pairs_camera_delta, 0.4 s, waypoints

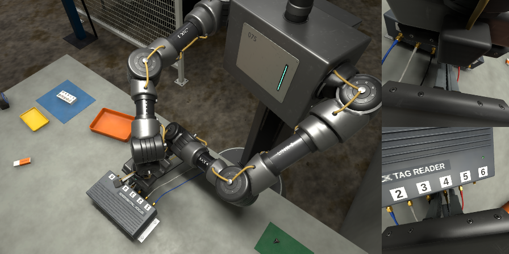R -202 206 948, -35 52 78, -75 -65 11, 18. L -184 187 959, -64 76 4, -75 -64 14, 2. Base. Camera 1786, 0 -59 -81

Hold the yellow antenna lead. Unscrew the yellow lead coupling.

R: position x=-3 y=-1 z=+3 rotation rx=-24.5 ry=+25.0 rz=-18.0 grip=-3 | L: position x=-1 y=+0 z=+0 rotation rx=-0.5 ry=+0.6 rz=-0.2 grip=-1 | base forward=+0 left=+0 turn_left=+0.0
